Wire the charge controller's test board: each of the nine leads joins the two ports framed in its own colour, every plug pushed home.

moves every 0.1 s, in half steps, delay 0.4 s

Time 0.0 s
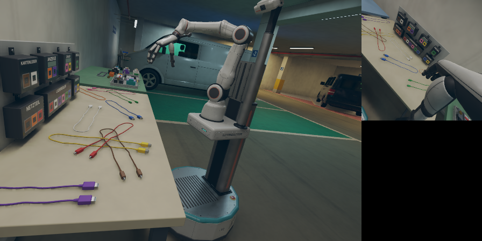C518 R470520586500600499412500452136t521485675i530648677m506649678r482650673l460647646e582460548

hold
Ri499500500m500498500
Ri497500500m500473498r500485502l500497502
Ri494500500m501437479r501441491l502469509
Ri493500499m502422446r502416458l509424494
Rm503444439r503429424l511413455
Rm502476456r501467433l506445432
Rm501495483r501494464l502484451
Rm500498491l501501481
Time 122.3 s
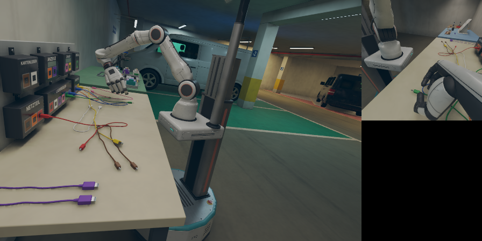C518 R422580562549585520538500407010t524544654i525589657m509562605r486557594l470555585e463482553

hold
R521526492
R536552485
R534550488500498500500
R520536494
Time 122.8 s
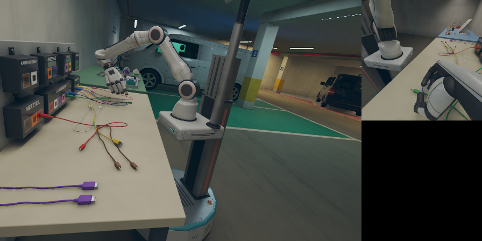C518 R422580562549585520538500407010t524544654i525589657m509562605r486557594l470555585e462482553

R510526498
R504524501
R500520500
R501516499
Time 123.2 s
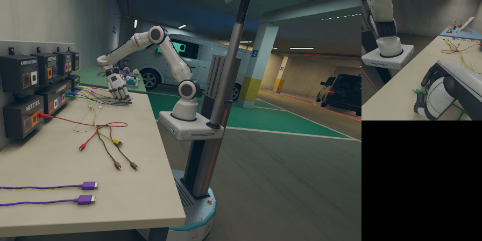C518 R428590560549585520538500408010t524544654i525589657m509562605r486557594l470555585e462482552

hold
R503508500t499504501i500496501
hold
hold
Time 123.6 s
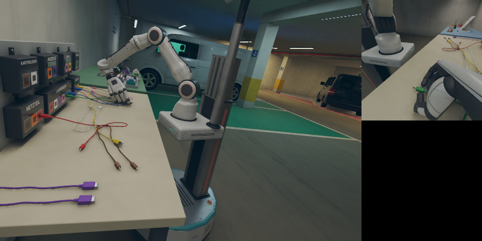C518 R428594560549585520538500408010t525544654i525589656m509562605r486557594l470555585e461483553

Rt499503500i500496501
R503508500t498503500
Ri500496501
Rt498503500i500496501
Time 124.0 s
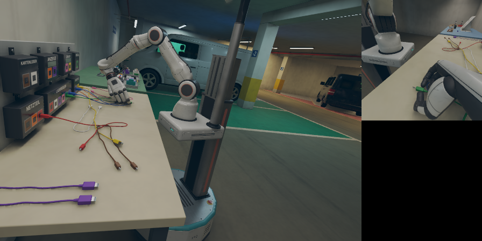C518 R428594560549585520538500408005t526547654i526585656m509562605r486557594l470555585e461483553

Rt498503501
Rt498499501i499501501
Rt499506497i501494497m500500498r500500498l500501498
Rt500513494i502487494m500499495r500500496l501500496
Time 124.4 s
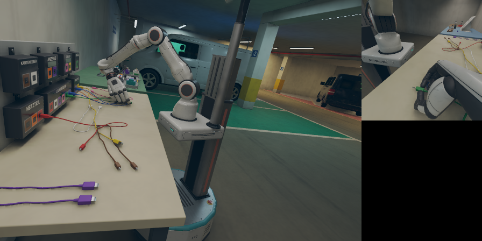C518 R428594560549585520538500408001t526550654i526581656m509562605r486557594l470555585e461483553

Rt501519491i503483491r500500496l501501496
Rm500500495r500500496l501501496
Rm500500495r500500496l501501496
Rr500500496
Rm500500496r500501496l500501497
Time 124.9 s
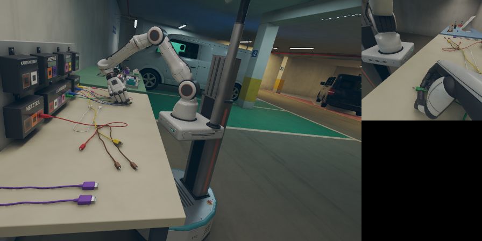C518 R428595560549585520538500408000t526551653i526579655m509562602r486557591l470556582e461483553

Rm500500496r500501496l500501497
R503500500
R503490500m500501496r499501496l500501497
R503474500
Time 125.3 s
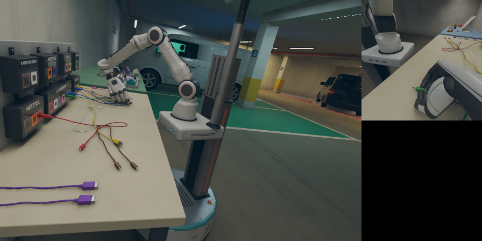C518 R428594560549585520538500408000t526551653i526579655m509561596r486557586l470557578e461483553

R501462501t501513494i503487493m500501497r499501497l500501497
R493446496503498506500t500509496i502491495m500501497r500502497l500501498
R480422489505496515500m500502498r500502498
R465412481505494524500t500507497i500492496r500502499
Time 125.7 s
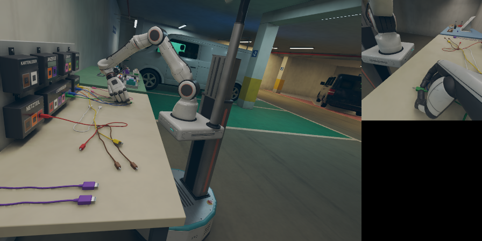C518 R429593560549585520538500408000t526552654i526580656m509562591r486558582l470558574e462482552

R453418477507492528500r499502500
R445430476506494525500t501509496i502491495
R444440478504498523500t501511495i502489494
R453454483499512521500t502513494i503487493
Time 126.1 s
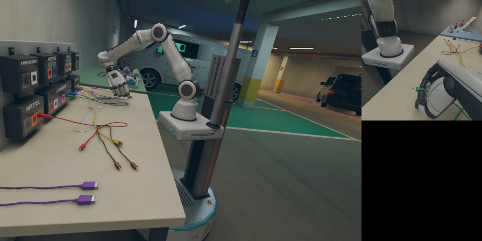C518 R426582559544587522540504408000t525552654i527580656m509564588r486560579l469559572e468477550

R469470490494530521500t502514493i503485492
R479480496489540520500t502516492i503484491
R484482499489542517500t502517491i502483490
R486484498489544517500t502518491i503482490
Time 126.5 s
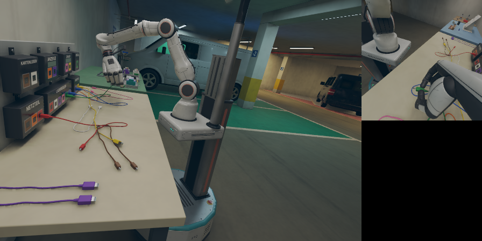C518 R411565554523593527540517410000t525552654i526580656m509565588r485561579l469559572e476471545

R486486498488544516500
R487486499486544515500
R487486499488544513500
R489486498488546513500
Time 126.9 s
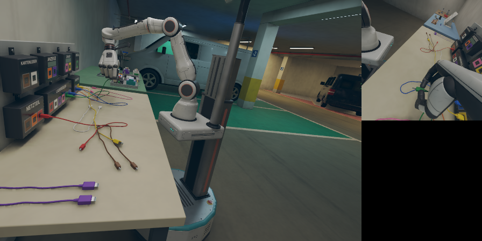C518 R406561552516597515509514401000t525552654i528580656m509565588r485561579l469559572e484467547

R487488496488544513500
R487488496488544510500
R487488496488546510500
R490488496488544510500
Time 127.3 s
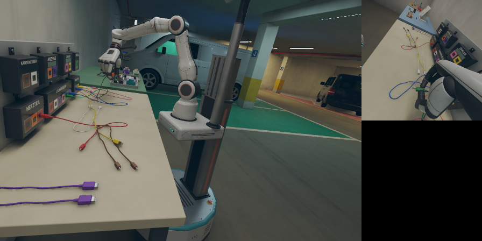C518 R402558551510600502474504404000t524552654i526580656m509565588r485561579l469559572e493464547

R490488496488544510500
R487490496488544510500
R487490496486544509500
R489490495486546509500
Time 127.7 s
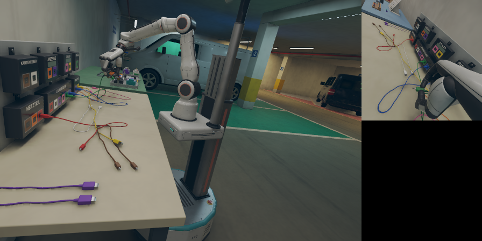C518 R398556550502600491446494416000t524552654i526580656m509565588r485561579l469559572e500461545

R489488495486546509500
R487488493487544507500
R484490493487544507500
R486490492485544508500
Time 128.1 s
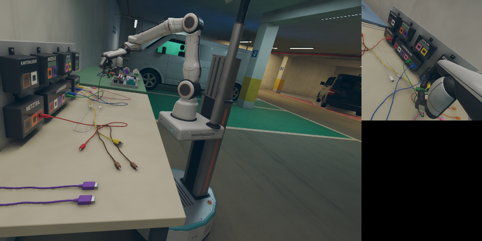C518 R394553549490598481419481444000t524552654i526580656m509565588r485561579l469559572e512459540

R486490492485544508500
R484490493485544508500
R483490492483544506500t504518491
R484488491483544503500
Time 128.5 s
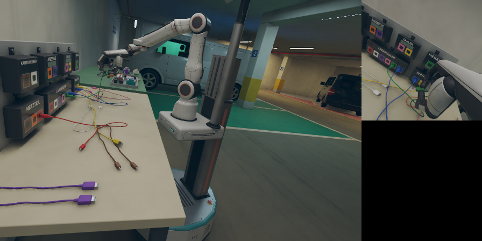C518 R390551547478594476407472478000t525552654i526580656m509565588r485561579l469559572e521458535

R484488491483544503500
R481490491486542503500
R478490488492538503500
R474488487496536502500
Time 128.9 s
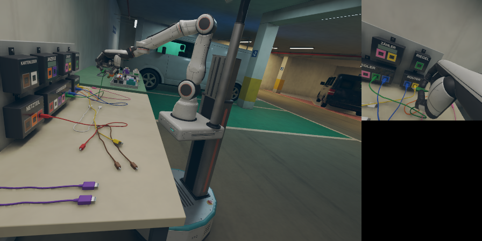C518 R387549546467591474406468509000t525552654i526580656m509565588r485561579l469559572e527459533

R477488487497534500500
R478490488493536499500
R478490491487538499500
R479492494484538499500
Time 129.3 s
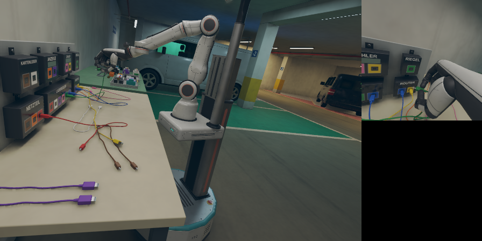C518 R381547545456587477416469545000t526552654i526579656m509565588r485561579l469559572e531459534

R479494494482538499500
R480496492480540498500
R480498492481540496500
R480500492481538496500
